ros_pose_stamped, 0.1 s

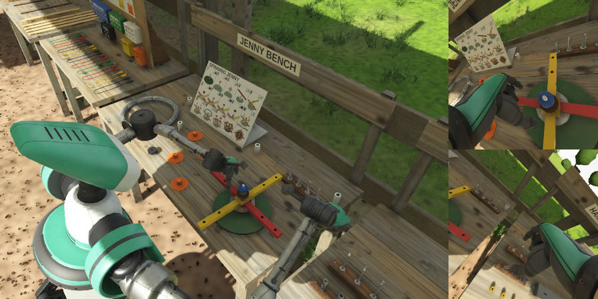R 556 -442 283, 0 0 -100, 100 9 0, 42, tips 15 7 125, 15 86 125, 6 43 74, -10 41 65, -21 39 59. L 551 -42 147, 7 -12 -99, -83 -56 1, 56, tips 15 3 125, 15 -94 126, 6 -44 74, -10 -40 66, -21 -39 59. Base. Camera 3 -698 1081, 45 59 -67, 79 -61 0
right_pose: {position: {x: 0.5557, y: -0.4424, z: 0.2826}, orientation: {x: 0.673, y: 0.739, z: 0.000, w: 0.002}}
right_gripper: {position: 0.0422}
right_thumb: {thumb_x: 0.0150, thumb_y: 0.0074, thumb_z: 0.1245}
right_index: {index_x: 0.0147, index_y: 0.0860, index_z: 0.1251}
right_middle: {middle_x: 0.0062, middle_y: 0.0432, middle_z: 0.0743}
right_ring: {ring_x: -0.0098, ring_y: 0.0407, ring_z: 0.0655}
right_little: {little_x: -0.0210, little_y: 0.0394, little_z: 0.0593}
left_pose: {position: {x: 0.5511, y: -0.0417, z: 0.1469}, orientation: {x: 0.880, y: -0.469, z: 0.060, w: 0.038}}
left_gripper: {position: 0.0564}
left_thumb: {thumb_x: 0.0152, thumb_y: 0.0026, thumb_z: 0.1251}
left_index: {index_x: 0.0151, index_y: -0.0941, index_z: 0.1260}
left_middle: {middle_x: 0.0063, middle_y: -0.0436, middle_z: 0.0738}
left_ring: {ring_x: -0.0099, ring_y: -0.0404, ring_z: 0.0656}
left_little: {little_x: -0.0211, little_y: -0.0392, little_z: 0.0593}
base: {forward: 0.0000, left: 0.0000, turn_left: 0.000}

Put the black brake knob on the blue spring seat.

right_pose: {position: {x: 0.5559, y: -0.4417, z: 0.2832}, orientation: {x: 0.673, y: 0.739, z: 0.000, w: 0.003}}
right_gripper: {position: 0.0417}
right_thumb: {thumb_x: 0.0150, thumb_y: 0.0075, thumb_z: 0.1245}
right_index: {index_x: 0.0147, index_y: 0.0862, index_z: 0.1251}
right_middle: {middle_x: 0.0062, middle_y: 0.0432, middle_z: 0.0744}
right_ring: {ring_x: -0.0099, ring_y: 0.0407, ring_z: 0.0653}
right_little: {little_x: -0.0207, little_y: 0.0394, little_z: 0.0593}
left_pose: {position: {x: 0.5380, y: 0.0166, z: 0.1374}, orientation: {x: 0.901, y: -0.430, z: 0.053, w: 0.034}}
left_gripper: {position: 0.0493}
left_thumb: {thumb_x: 0.0152, thumb_y: -0.0044, thumb_z: 0.1261}
left_index: {index_x: 0.0151, index_y: -0.0881, index_z: 0.1270}
left_middle: {middle_x: 0.0063, middle_y: -0.0436, middle_z: 0.0718}
left_ring: {ring_x: -0.0099, ring_y: -0.0404, ring_z: 0.0636}
left_little: {little_x: -0.0211, little_y: -0.0392, little_z: 0.0573}
base: {forward: 0.0001, left: 0.0002, turn_left: 0.000}
